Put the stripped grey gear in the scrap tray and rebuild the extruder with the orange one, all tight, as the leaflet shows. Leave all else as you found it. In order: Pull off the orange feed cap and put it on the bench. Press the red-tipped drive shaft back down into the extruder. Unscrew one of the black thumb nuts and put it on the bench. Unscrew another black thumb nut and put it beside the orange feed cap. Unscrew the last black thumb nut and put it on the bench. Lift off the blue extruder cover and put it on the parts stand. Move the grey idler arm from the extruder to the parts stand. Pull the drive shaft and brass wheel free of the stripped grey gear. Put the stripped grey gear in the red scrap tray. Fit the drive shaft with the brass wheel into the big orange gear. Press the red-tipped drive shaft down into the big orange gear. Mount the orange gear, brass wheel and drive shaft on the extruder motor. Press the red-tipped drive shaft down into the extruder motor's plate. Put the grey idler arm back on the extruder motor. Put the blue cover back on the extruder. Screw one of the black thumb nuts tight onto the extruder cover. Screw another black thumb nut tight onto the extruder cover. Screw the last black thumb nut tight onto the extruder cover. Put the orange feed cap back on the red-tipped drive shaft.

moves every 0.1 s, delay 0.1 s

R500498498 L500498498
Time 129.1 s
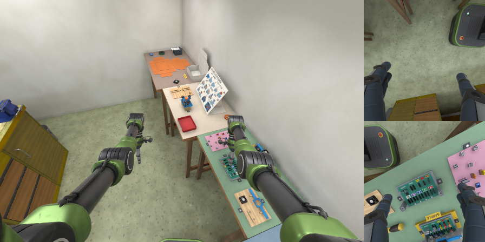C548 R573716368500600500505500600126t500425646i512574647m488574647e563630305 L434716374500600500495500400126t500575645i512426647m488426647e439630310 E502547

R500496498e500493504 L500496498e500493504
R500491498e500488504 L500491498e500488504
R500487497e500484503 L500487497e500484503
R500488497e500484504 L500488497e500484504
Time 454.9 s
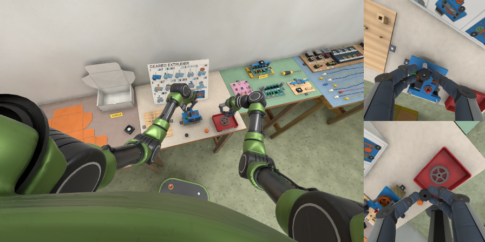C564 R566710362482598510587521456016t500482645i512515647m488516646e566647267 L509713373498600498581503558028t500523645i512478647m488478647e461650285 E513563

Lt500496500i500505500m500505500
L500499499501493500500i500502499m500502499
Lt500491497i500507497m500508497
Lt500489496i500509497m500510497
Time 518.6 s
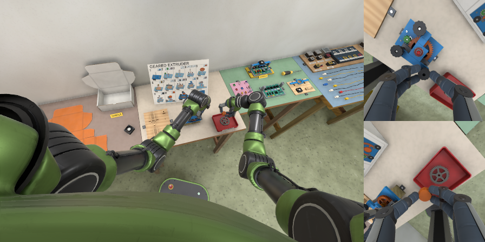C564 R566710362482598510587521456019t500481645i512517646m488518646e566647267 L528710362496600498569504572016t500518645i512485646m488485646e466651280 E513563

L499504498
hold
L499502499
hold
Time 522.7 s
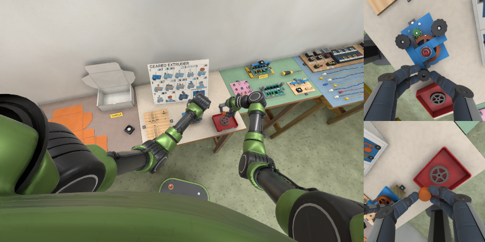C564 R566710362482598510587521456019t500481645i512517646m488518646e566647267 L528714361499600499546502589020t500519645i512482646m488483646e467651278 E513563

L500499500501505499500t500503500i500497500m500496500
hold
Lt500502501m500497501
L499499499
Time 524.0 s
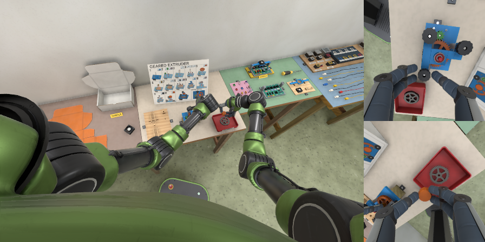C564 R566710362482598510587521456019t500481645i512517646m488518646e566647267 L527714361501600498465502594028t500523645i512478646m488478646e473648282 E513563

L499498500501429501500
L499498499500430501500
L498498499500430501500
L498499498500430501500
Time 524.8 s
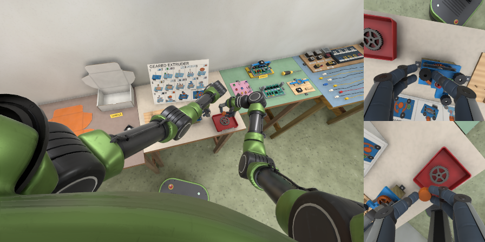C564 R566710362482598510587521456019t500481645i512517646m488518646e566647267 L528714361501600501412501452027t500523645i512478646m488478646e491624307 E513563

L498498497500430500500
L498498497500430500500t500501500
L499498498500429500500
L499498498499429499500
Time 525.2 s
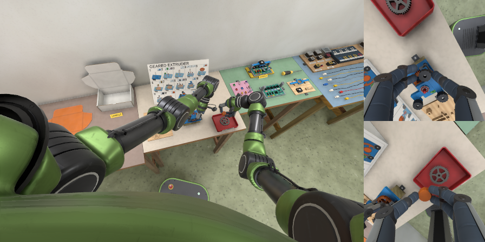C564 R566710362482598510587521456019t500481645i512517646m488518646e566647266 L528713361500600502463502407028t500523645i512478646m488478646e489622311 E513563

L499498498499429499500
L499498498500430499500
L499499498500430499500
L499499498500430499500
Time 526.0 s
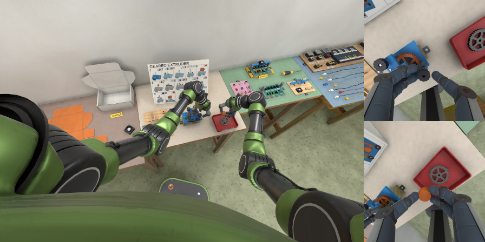C564 R566710362482598510587521456019t500481645i512517646m488518646e566647267 L528713361498600500597502477028t500524645i512478646m488478646e469646291 E513563

L499499499500430499500
L500499499501431499500
L500499500501434499500t500497500i500502500m500503500
L501499500502451499500t500496500i500504500m500504500
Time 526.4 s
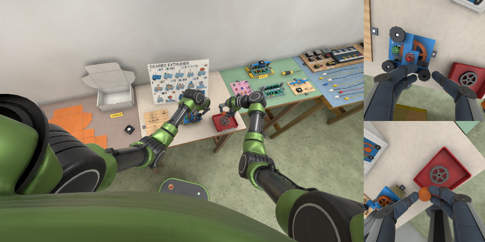C564 R566710362482598510587521456019t500481645i512517646m488518646e566647267 L528713361498600499590502544028t500523645i512478646m488478646e466650283 E513563

L501499500501471499500t500496500m500504500
Lt500496500i500504500m500504500
Li500501500m500502500
Lt500489496i500508498m500509497
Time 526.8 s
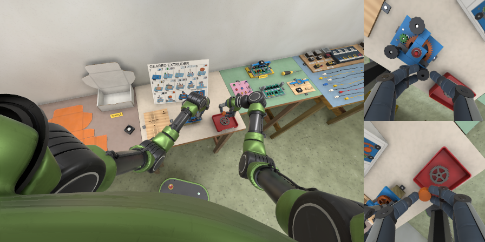C564 R566710362482598510587521456019t500481645i512517646m488518646e566647267 L528713362499600499569501572020t500519645i512482646m488482647e466651279 E513563

Lt500482492i500513495m500515494
Lt500484492m500514494
Lt500485494i500513496m500514495
hold
Lt500484494i500513496m500515495
L499498498t500485494i500513495
Li500512495m500514495
Lt500487495i500511496m500512496
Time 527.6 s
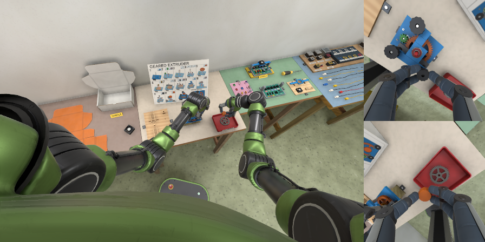C564 R566710362482598510587521456019t500481645i512517646m488518646e566647267 L528713362499600499569501572015t500516644i512484646m488484646e466651279 E513563

Lt500488495i500510496
Li500509496m500511496
Lt500489496i500509497
Li500508497m500510497
hold
L500499498501509500500
L500499498500528500500
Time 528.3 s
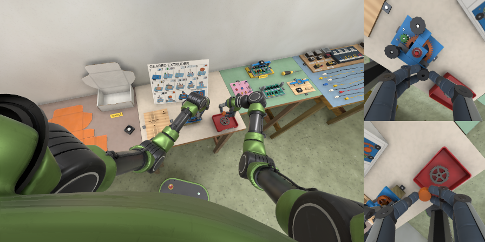C564 R566710362482598510587521456019t500481645i512517646m488518646e566647267 L528713361499600499569501572015t500516644i512484646m488484646e466651279 E513563

L500499498500547500500
L500499498500561500500t500490496m500509497
L500499498500567499500i500507497m500508497
L499499498500570499500
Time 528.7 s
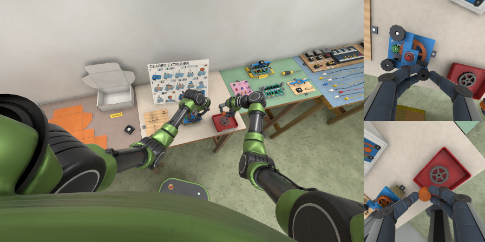C564 R566710362482598510587521456019t500481645i512517646m488518646e566647267 L528713361498600500596502529016t500517645i512484646m488484646e466650282 E513563

L499499498500571499500
L499499498500571499500t500489496i500508498m500509497
L499499498499571499500t500488495i500509497
L499498499499570500500
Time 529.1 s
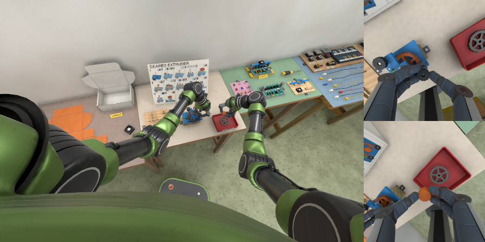C564 R566710362482598510587521456019t500481645i512517646m488518646e566647267 L528713361499600502582502442015t500517644i512484646m488484646e471642296 E513563

L499498499499570500500t500488496
L499498499499570500500
L498498499499571500500
L498498498499571500500
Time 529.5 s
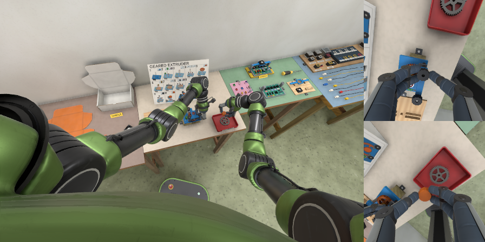C564 R566710362482598510587521456019t500481645i512517646m488518646e566647267 L528714361500600502516502401015t500517645i512484646m488484646e481631307 E513563

L498498498500571500500t500489496i500508497
L498498498500571501500
L498498498500571501500t500490497i500507498
L499498499500571501500m500508497
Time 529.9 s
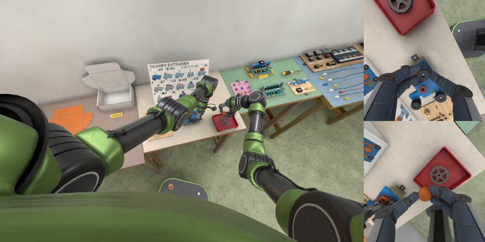C564 R566710362482598510587521456019t500481645i512517646m488518646e566647266 L527713361501600501448501415015t500517645i512484646m488484646e488623311 E513563

L499499499501571500500
L499499499501571500500t500491497i500506498
L499499499501571500500t500492497i500505498m500507498
L499499499501571500500i500504498m500506498
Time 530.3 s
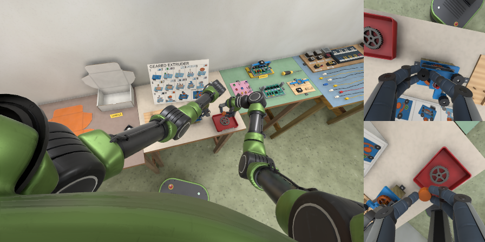C564 R566710362482598510587521456019t500481645i512517646m488518646e566647266 L527713361502600499403502478016t500517645i512485646m488484646e490627304 E513563

L500499500502571500500t500493497
L500499500502571500500
L500499500502571500500t500492497i500505498
L500499500502572500500t500489496i500507498m500508497
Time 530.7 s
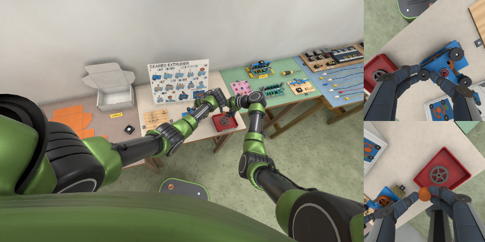C564 R566710362482598510587521456019t500481645i512517646m488518646e566647267 L527714361501600498422502562016t500517645i512484646m488484646e482642289 E513563

L501499500502572499500t500487495i500509497m500510496
L501499500502572499500
L501498499502571499500
L501498499502570498500i500508497
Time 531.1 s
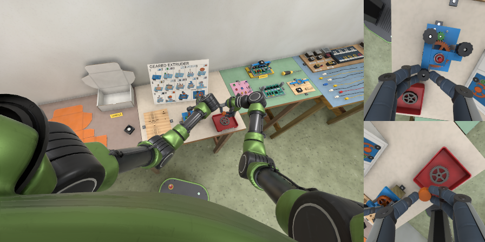C564 R566710362482598510587521456019t500481645i512517646m488518646e566647267 L528714361499600497481503598015t500517644i512485646m488485646e474648282 E513563

L501498500502564498500t500491497i500505498m500507498
L501498500502545498500t500497499i500501499m500502499
L501498500502525498500t500501500i500499500m500499500
L500498499501510498500t500502500i500498500m500498500
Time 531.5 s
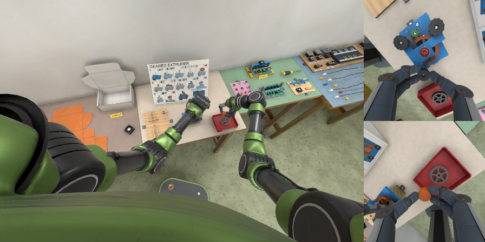C564 R566710362482598510587521456019t500481645i512517646m488518646e566647267 L528714361498600499545502589017t500518645i512484646m488484646e467651278 E513563

Lt500503500i500497500m500497500
hold
Lt500502500
Li500498500m500497500
Lt500501500
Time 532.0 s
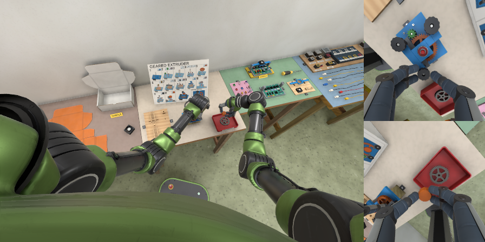C564 R566710362482598510587521456019t500481645i512517646m488518646e566647267 L528713361500600499550501587024t500521645i512481646m488481646e466651278 E513563

L499499499500487500500t500501500i500498500
L499499499500468500500t500501501i500498501
L499499499500449500500
L499498500500438500500m500499500
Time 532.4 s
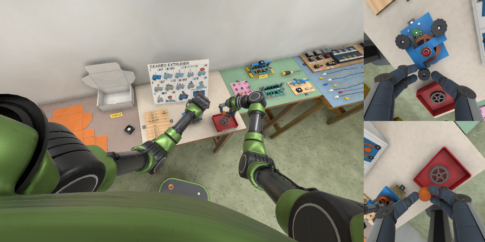C564 R566710362482598510587521456019t500481645i512517646m488518646e566647267 L528713361500600498524502597027t500523645i512478647m488479646e468651278 E513563

L499497500501432500500
L499498500501430500500
L500498500501429501500
L499498500501429501500
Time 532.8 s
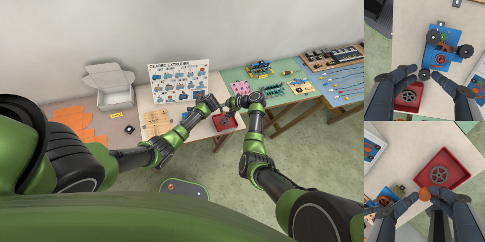C564 R566710362482598510587521456019t500481645i512517646m488518646e566647267 L527713361501600498458502591028t500523646i512478647m488478646e474648282 E513563

L499498500500429501500
L498498499500430501500
L498498499500430501500
Rt500507498i500496499m500495499 L498498498500430501500
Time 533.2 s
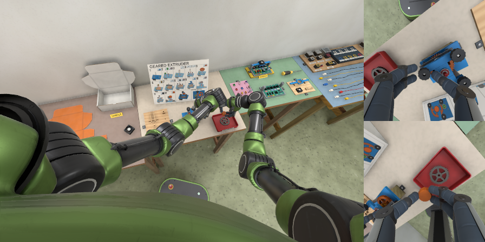C564 R566710362482598510587521456019t500481645i512517646m488518646e566647267 L527713361502600500405502532028t500523646i512478647m488478646e484639292 E513563

L498498498500429501500
L498498498500429500500
Rt500506498i500497499 L498498498500430500500
Rt500504499m500495499 L498498498499430500500
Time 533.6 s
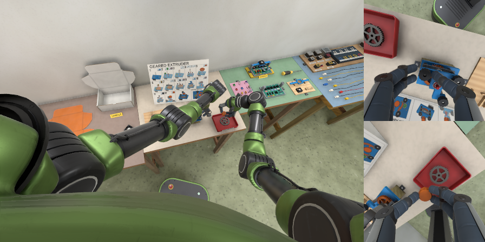C564 R566710362482598510587521456019t500482645i512517646m488518647e566647266 L528713361501600501416502446028t500523646i512478647m488478646e491625307 E513563

L498498498499430500500
L498498498499429500500
L498498498500429500500
L499498497500429499500
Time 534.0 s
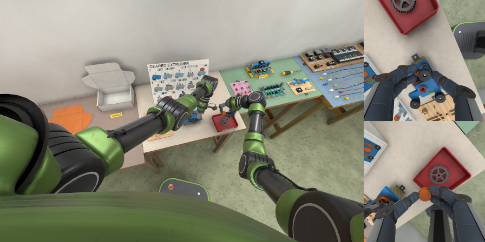C564 R566710362482598510587521456020t500481645i512517646m488518647e566647266 L528713361500600502481502402028t500523646i512478647m488478646e486625310 E513563

L499498497500430499500
L499499497499430499500
L499499498499430499500
Rt500505498 L499499499499429499500
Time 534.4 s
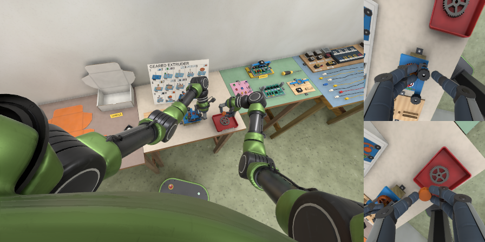C564 R566710362482598510587521456020t500481645i512517646m488518647e566647266 L528713361499600502548502413028t500523646i512478647m488478646e478635304 E513563

L500499499500429499500
Rm500495498 L500499499500429499500
L499499499500430499500
L499499499500430499500
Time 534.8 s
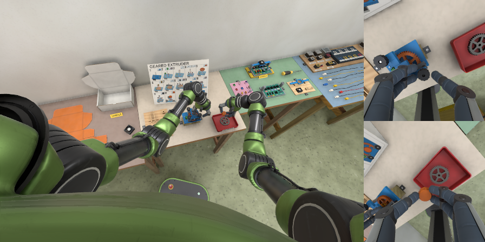C564 R566710362482598510587521456019t500481645i512517646m488518647e566647266 L528713361498600500597502475028t500523646i512478647m488478646e470645292 E513563

L499500499501430499500
Rt500506499i500496499 L500500499501431500500
L501500500501440499500t500495500i500505500m500504500
Rt500506498m500494498 L502499500501459499500
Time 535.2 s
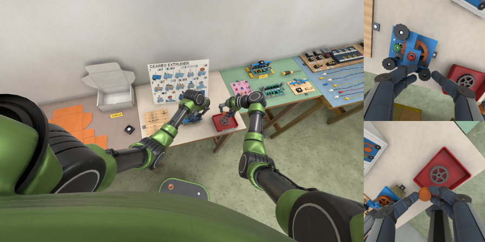C564 R566710362482598510587521456019t500481645i512517646m488518647e566647267 L528713361498600499586502551028t500523646i512478647m488478646e466650282 E513563

Li500505500
L500499499501492500500t500498499i500502499m500501500
Lt500493497i500506498m500504499
Ri500495498 Lt500491497i500507498m500506499
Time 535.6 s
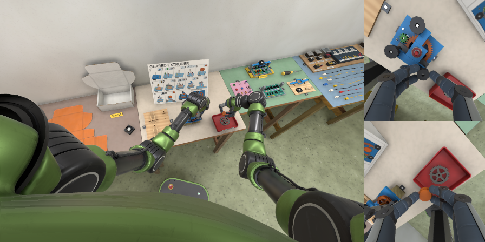C564 R566710362482598510587521456019t500482645i512517646m488518647e566647267 L528713362499600499569501572019t500517645i512482646m488481646e465651279 E513563

Lt500493498i500505499m500504499
Lt500493497i500506498m500505498
Rt500506498 L499499498500501500500t500492497i500507498m500506498
L499499498500516500500
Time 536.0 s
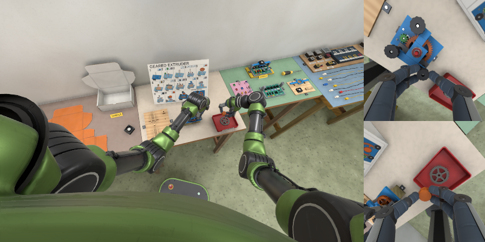C564 R566710362482598510587521456019t500482645i512517646m488518646e566647267 L528713362499600500569501572016t500516645i512483647m488483646e465651279 E513563

L499499498500536500500
L499499498500554500500
L500499498500565500500t500490496i500508497m500506498
L500499498500569499500t500489496
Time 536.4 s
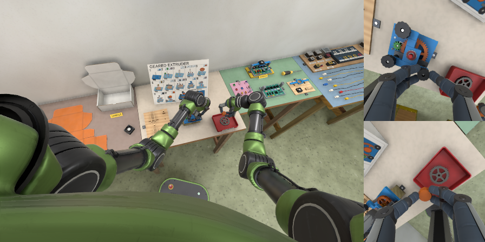C564 R566710362482598510587521456019t500482645i512517646m488518646e566647267 L528713361498600500592502540016t500517645i512484646m488484646e465651281 E513563

L500499498499571499500m500506498
L499499498499571499500i500508497
L499499498499571499500t500490497i500507498
L499499499499571499500t500489496i500508497m500507498
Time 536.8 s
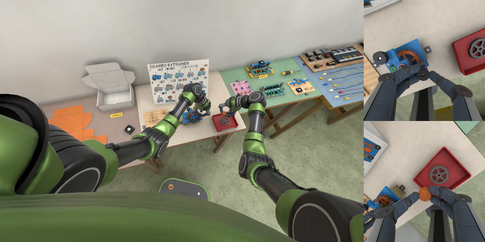C564 R566710362482598510587521456019t500482645i512517646m488518646e566647267 L528714361498600501593502462016t500516645i512484646m488484646e469646291 E513563

L498499499499571500500
L498498499499571500500
L498498498499571500500t500490497m500506498
L498498498499571501500
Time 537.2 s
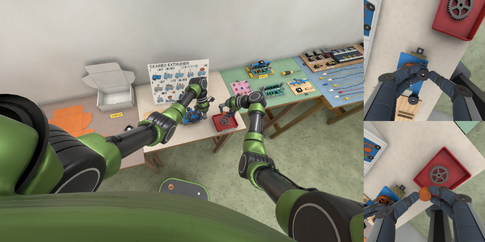C564 R566710362482598510587521456019t500482645i512517646m488518646e566647267 L528714361500600502528502404016t500516645i512484646m488483646e479633306 E513563

L498498498499571501500
L498498498499571501500
L498498498499571501500t500491497i500507498
L498498498500571501500i500506498m500505498
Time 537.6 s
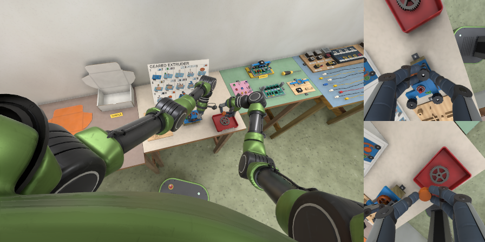C564 R566710362482598510587521456019t500482645i512517646m488518646e566647267 L528714361501600501459502409016t500516645i512484646m488484646e487624311 E513563

L499498498500571501500
L499498499501571501500t500491497
L497499501502572501500m500508498
L497500503502572501500
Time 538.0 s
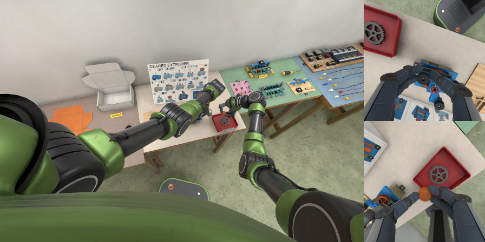C564 R566710362482598510587521456019t500482645i512517646m488518646e566647267 L528713360502600499406501465014t500517645i512489644m488481646e491626307 E513563

L497500507502572500500
L498499510503572500500
L499499512503572499500t500498500i500499501m500503500
L502499511503572499500t500500501i500498501m500501500
